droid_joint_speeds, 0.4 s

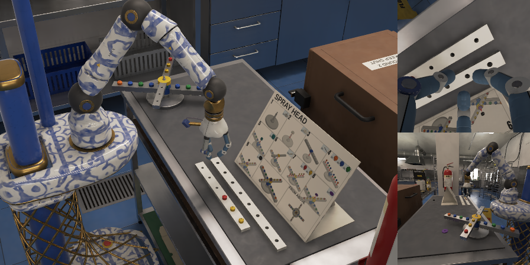R joints 10 29 -33 109 21 48 -83, 405 -259 114, 0 0 -100, 88 47 0, 27, tips 0 -21 147, 19 11 146, -18 11 147. Torso joints 578. Base. Camera -191 -1420 1206, 34 72 -61, 91 -43 0

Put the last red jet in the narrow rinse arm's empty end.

[0.60, 0.40, 0.14, -0.46, 0.13, 0.08, -0.45, 0.81, 0.000, 0.000, 0.000, 0.000, 0.000, 0.000, 0.000, 0.000, 0.000, 0.000, 0.000, 0.000, 0.000]
